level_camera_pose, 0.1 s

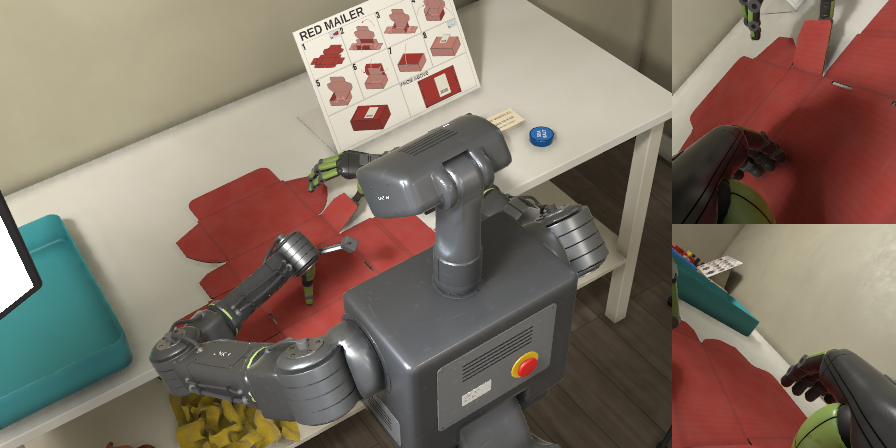R -126 1331 1461, -62 78 3, -78 -62 4, 80, tips 17 0 124, 21 95 125, 4 94 126, -12 95 122, -28 96 107. L -186 1374 1254, -1 100 1, 24 1 -97, 80, tips 16 1 124, 21 -95 125, 4 -94 125, -12 -95 122, -28 -95 106. Base. Camera 1391, -6 69 72, 100 9 0
R469833615438578503422438504080t500500500i500500500m500500500r500500500l500500500 L454843564499600501524501403080t500500500i500500500m500500500r500500500l500500500 B500500500

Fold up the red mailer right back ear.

R467831614439579501421439501079t500500501i500501500 L454844563501600494524494403077t503497500i500499500m500501501r500499500l500499500
